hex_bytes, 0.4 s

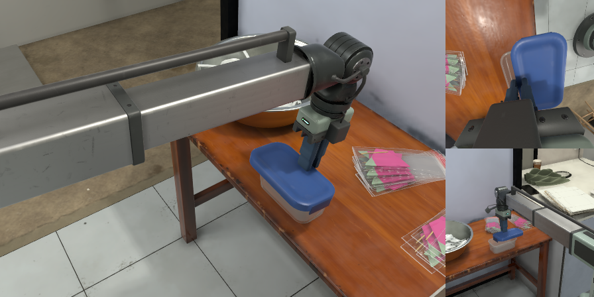R 163 572 586, -14 99 -6, -82 -15 -55, 11. Camera 687, 0 68 74, 100 0 0

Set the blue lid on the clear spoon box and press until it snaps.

76C6548828007057F2FFF
